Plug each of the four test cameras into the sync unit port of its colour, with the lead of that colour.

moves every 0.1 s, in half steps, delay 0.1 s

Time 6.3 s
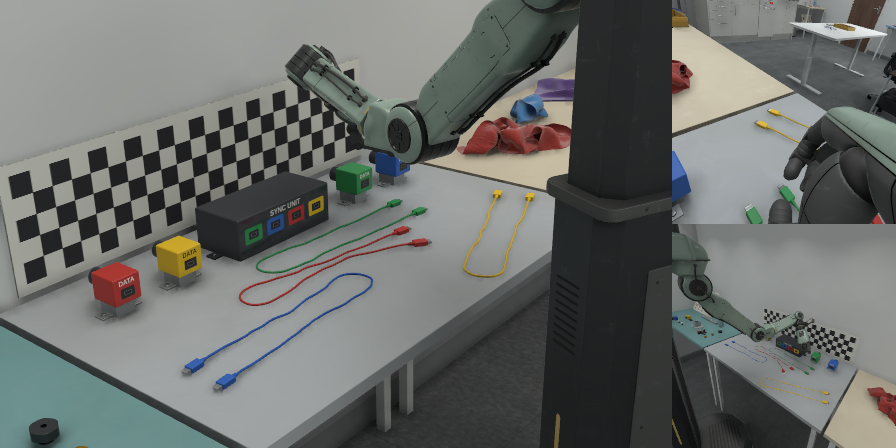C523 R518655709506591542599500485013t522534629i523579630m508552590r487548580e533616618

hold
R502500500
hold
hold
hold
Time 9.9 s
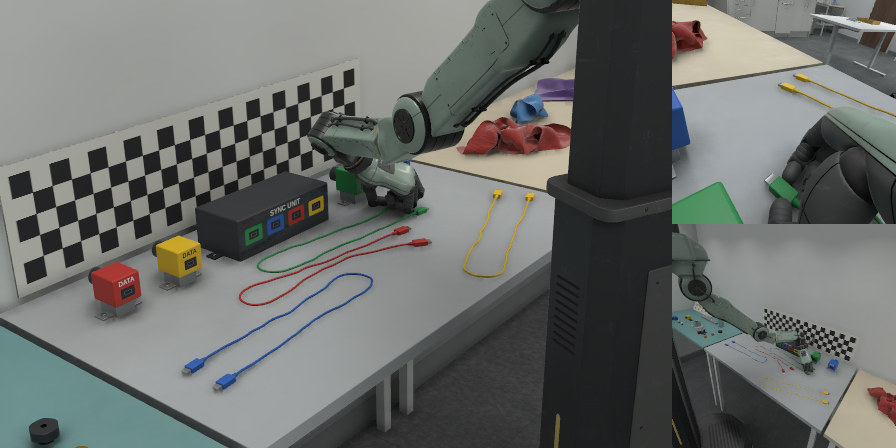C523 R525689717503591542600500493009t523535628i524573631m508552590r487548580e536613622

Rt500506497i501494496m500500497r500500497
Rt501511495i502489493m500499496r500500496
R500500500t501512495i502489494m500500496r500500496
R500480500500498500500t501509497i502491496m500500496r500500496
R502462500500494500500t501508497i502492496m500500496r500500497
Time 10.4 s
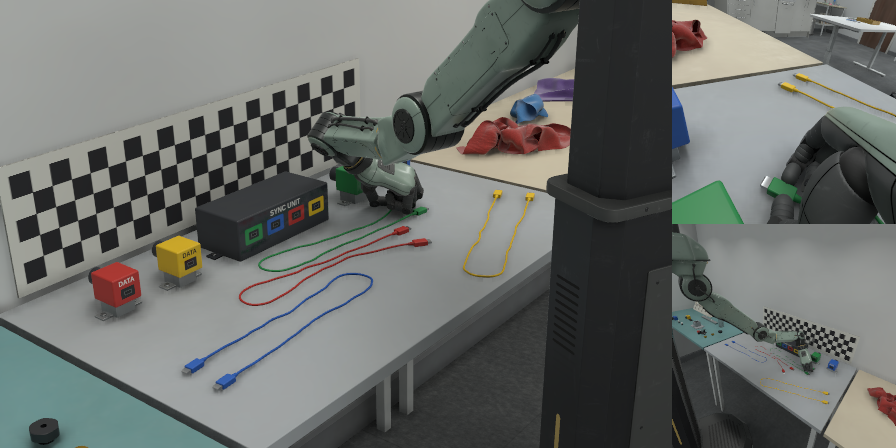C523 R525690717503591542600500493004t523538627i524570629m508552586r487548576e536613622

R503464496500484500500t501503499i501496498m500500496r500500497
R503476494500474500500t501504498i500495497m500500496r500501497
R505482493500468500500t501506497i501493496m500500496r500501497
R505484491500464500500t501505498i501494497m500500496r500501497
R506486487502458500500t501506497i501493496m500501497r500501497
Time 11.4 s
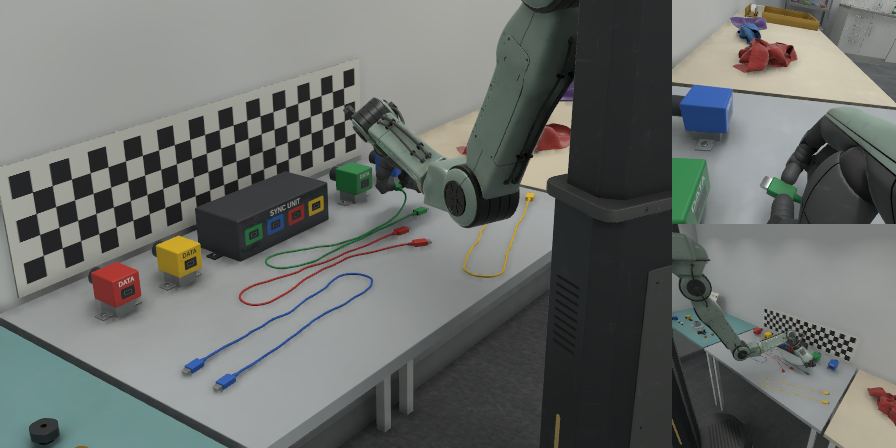C523 R526678711476591535583500556005t523539627i524570630m508554576r486552568e557637596

R504502488502470500500
R503508492500478500500t501511496i501489495
R503510496500484502500t501506498i499493496m500500499
R500506500500490502500i500494497
R500504500500496500500t502506498i501494497
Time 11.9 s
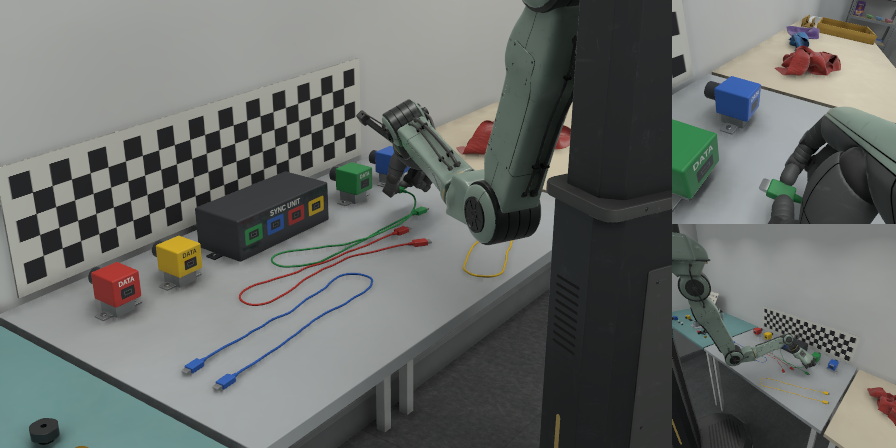C523 R527678708468591527564500577005t522538628i524569631m508554576r486552567e563640589

R500502500500498500500
Rm500500501
hold
hold
R486502514498494500500
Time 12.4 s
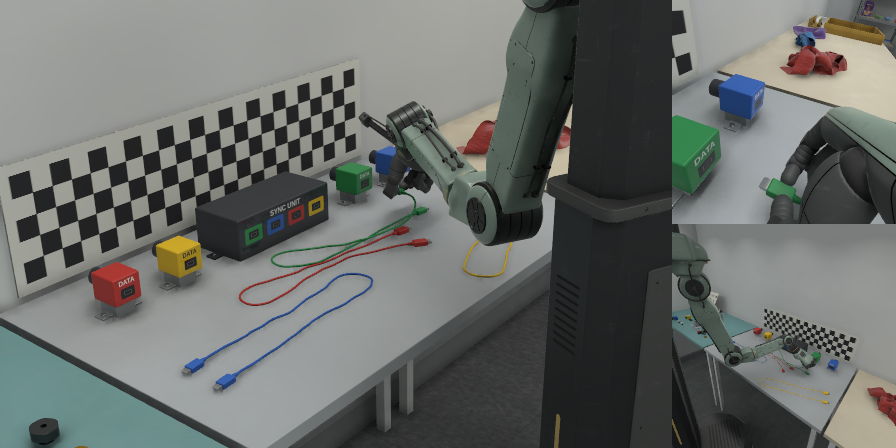C523 R527679708467591526562501578005t523538628i524569631m508554576r486552567e563640589

R469504528496488497500
R462504535496488497500t501507498
R460504534498490500500t502509497i502492496
R465500529t502510496i502491495
R475498520t502511495i502489494
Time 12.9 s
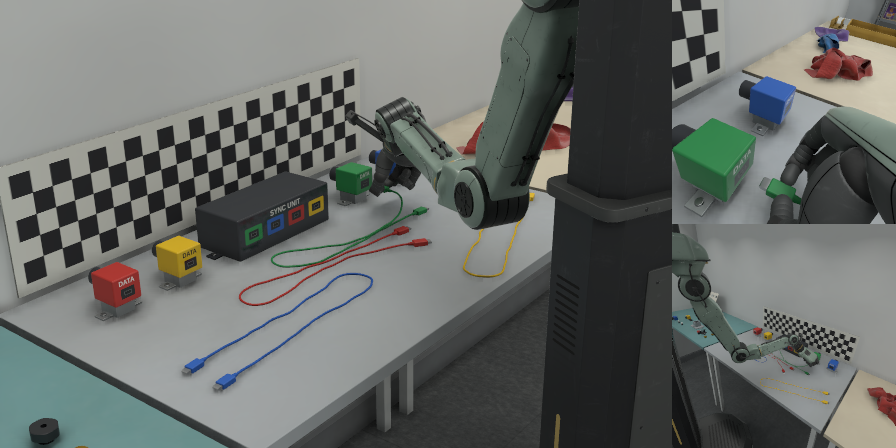C523 R518680716466592520555502583005t523538628i525569631m508554576r486552567e559637597

R484498514500500500500t501510496i501490495
R489500508t501506498i501494497m500500499
R491500505
R495500503
R495500503
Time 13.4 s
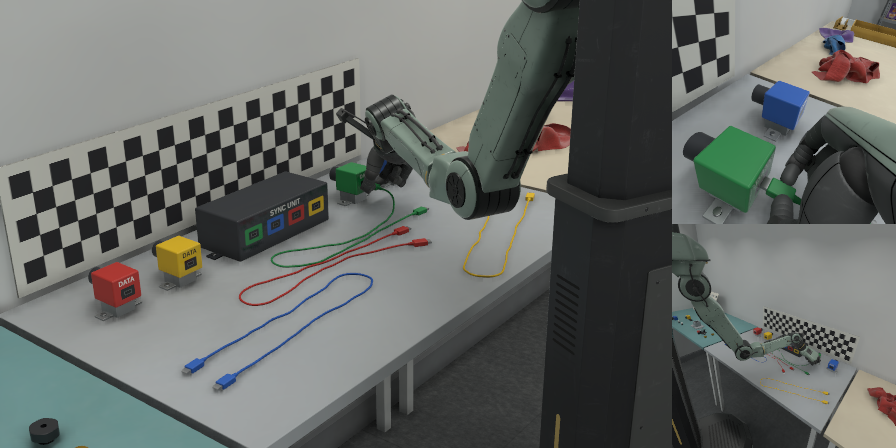C523 R514680719466592520555502583005t523538628i525570631m508554575r486552567e556634602

R495500503t502508497i501493496m500500501
R495500503t502509496i501491495
Rt503510496i502490495
Rt502512495i502489494
Rt503513494i503488493
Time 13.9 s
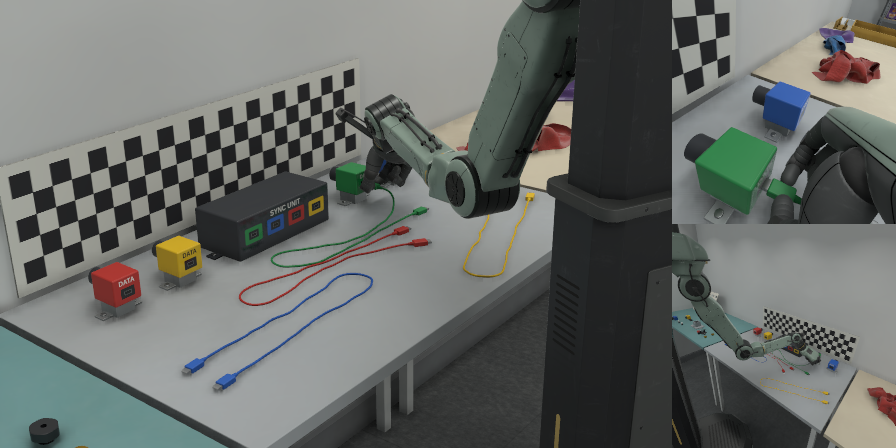C523 R514680719466592520555502583005t522538628i524569631m508554576r486552567e556634602

Rt503517492i503484490r500500501
R496500501500506500500t505525487i505477485
R494500499500514500500i502476483
R494498499500514500500t505525486i502474482
R496500499500514500500t506526486
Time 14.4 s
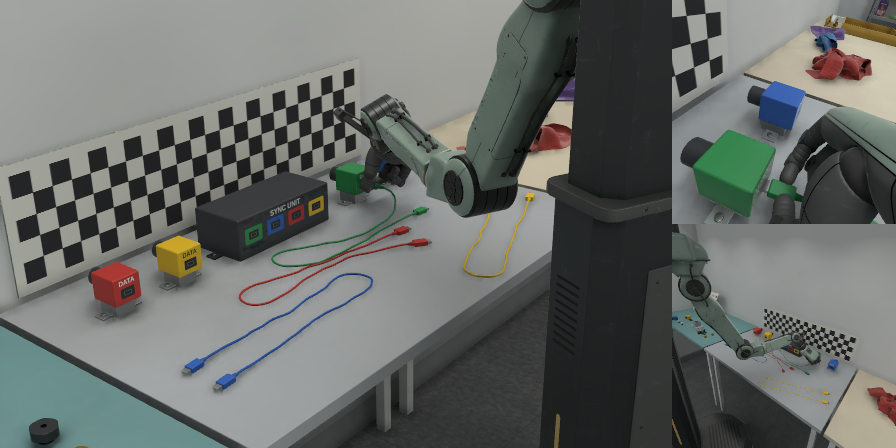C523 R514679719467592523561502580004t521540628i525570631m508554576r486552568e555634602

R494500501500512498500
R493500503500510498500
R491500505500508500500
R489500506
R489500508500504500500
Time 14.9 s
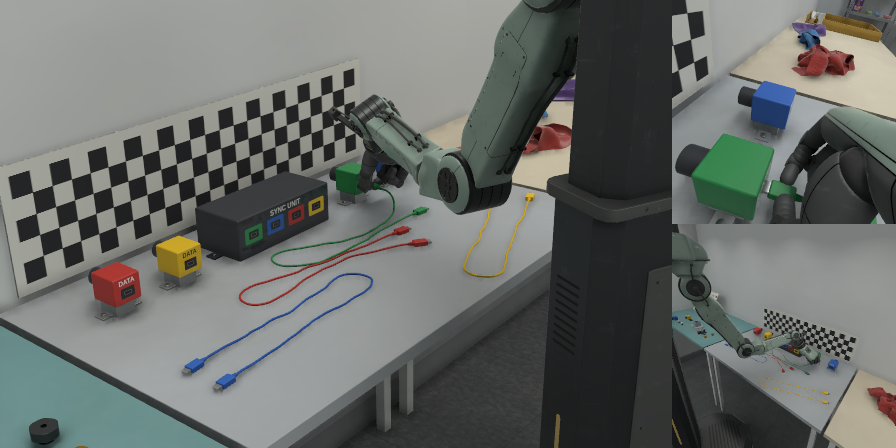C523 R513679719470592526568502573003t521540628i525570632m508554576r486552568e553633603

R486500510500506500500
R484500512
R482498511500502500500
R484498512500502500500
R484498512500502500500
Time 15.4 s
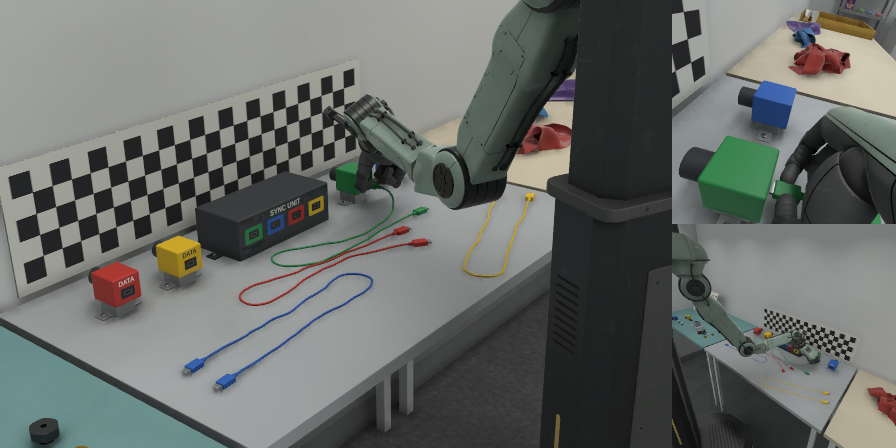C523 R512680720471592527571502571003t519541627i524570632m508554576r486552568e551631605

R486498510t506525486r500500499
hold
hold
R491498507t503513494i503485492
R493498505t501500500i500499500r500500501
R495498503t500499500i500501500
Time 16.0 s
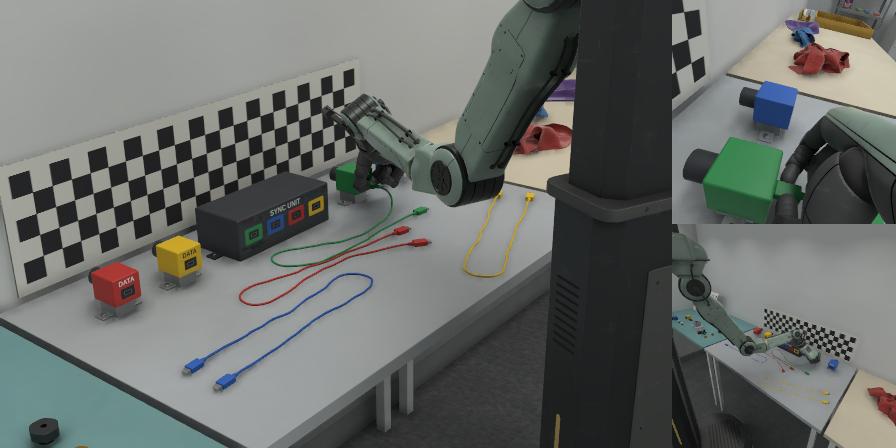C523 R511680721471592527571502570003t519541627i524570632m508554576r486552567e550631606

R498500502t501499500
Rt501499500i500500499
Rt501499500i500500499
R502500498t500495500i499504499m500500501
Rt502490501i499510499m500499506r500498505
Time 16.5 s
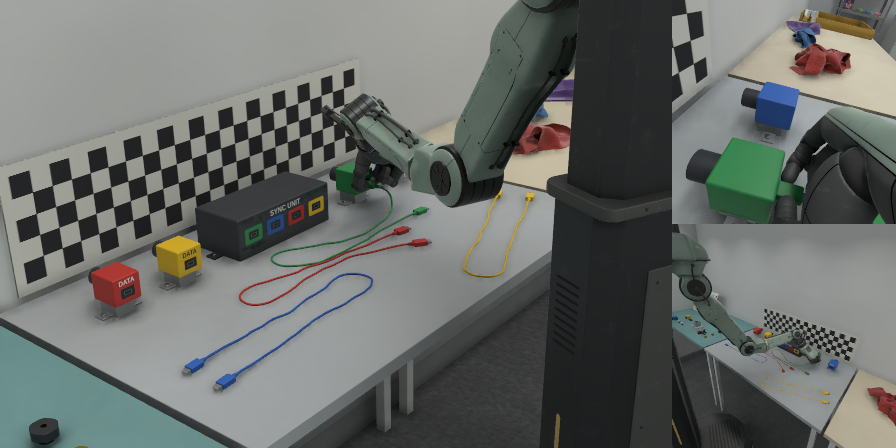C523 R511679721471592527571502570006t519539627i524572632m508554576r486552568e550631606

Rt502489501i498512499m500500507r500497508
R502498498t502494501i499507499m500500507r500497508
R505492497t501500501i500502500m500499506r500499506
R509486493i500499500m500499505r500500504
R518470487502502498500t501502500m500499504
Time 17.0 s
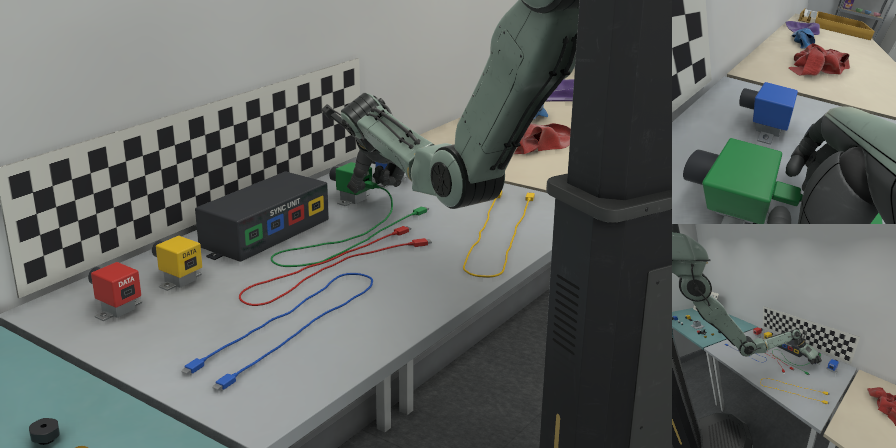C523 R511679720471592527571502570022t521528629i523584630m508553585r487548577e551631605

R528456476502508498500
R541452458502534498500
R554460442502562500500
R554484440502574500500
R549514443500574500500
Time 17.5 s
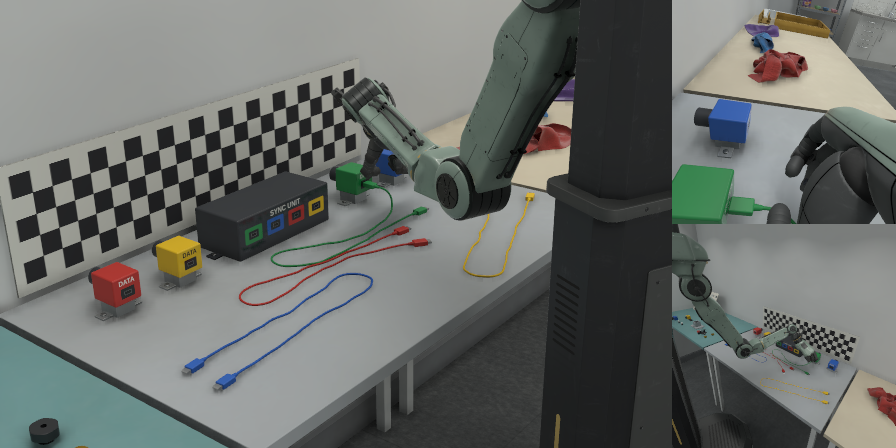C523 R521668711479591535587500550019t522530629i523583630m508552589r487549579e552634600

R545536446500574498500
R542544452500570498500
R534540463500552498500
R524530473500534498500
R512516486498518500500
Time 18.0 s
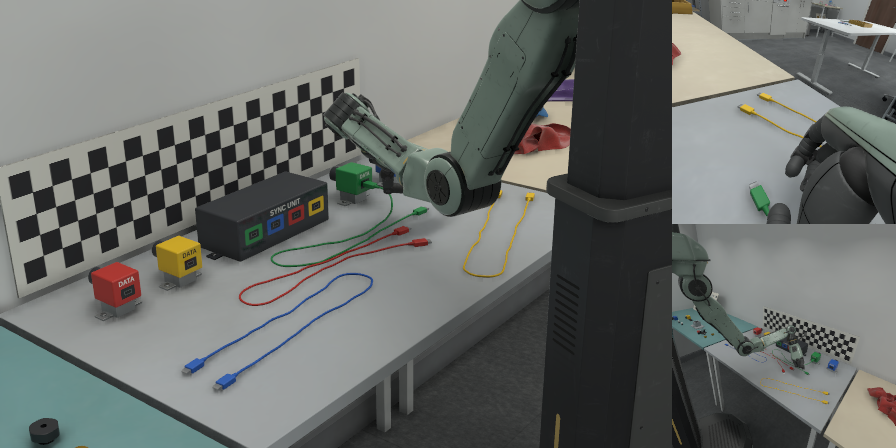C523 R535676698504590542599500489019t522530629i523583630m508552589r487549579e548632601

hold
hold
R502510510t500499500i500501500
R503518523
R504524529500498500500
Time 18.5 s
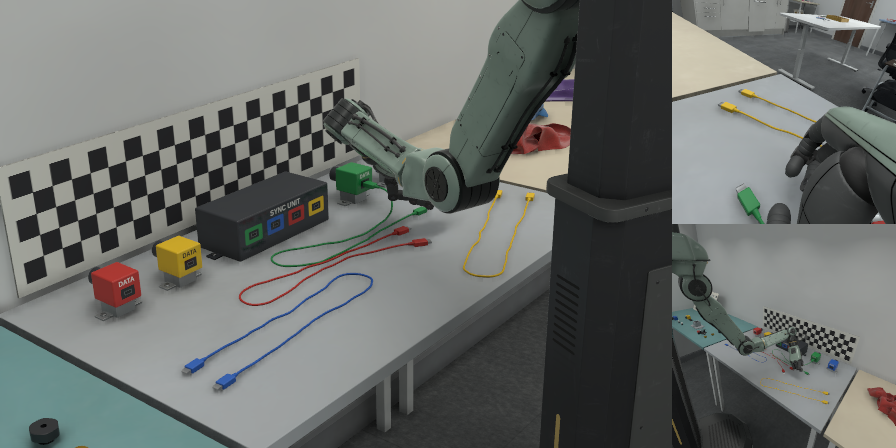C523 R537679697508591541598500481019t522530629i523583630m508552589r487549579e548631603

R505530531
R506534527
R503534523
R502526514
R503518507
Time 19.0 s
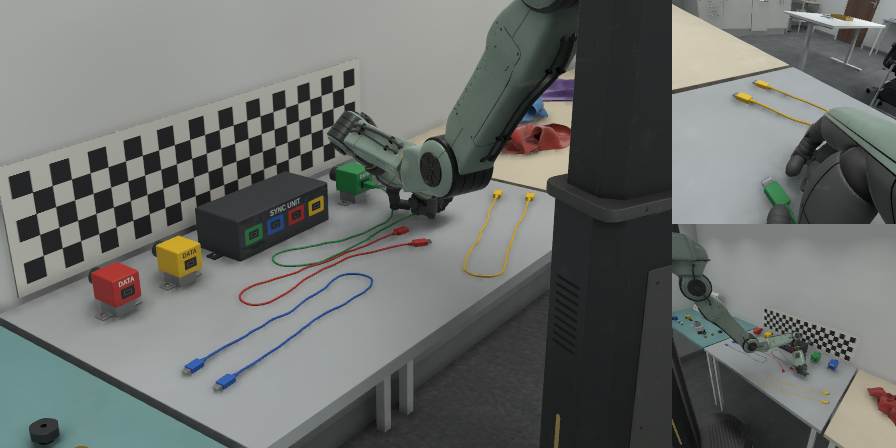C523 R538688705508591541598500482021t522529629i523584630m508552589r487549579e546627609

hold
R500504500
hold
hold
Rt499503500i500497500
Rt499505500i500495500
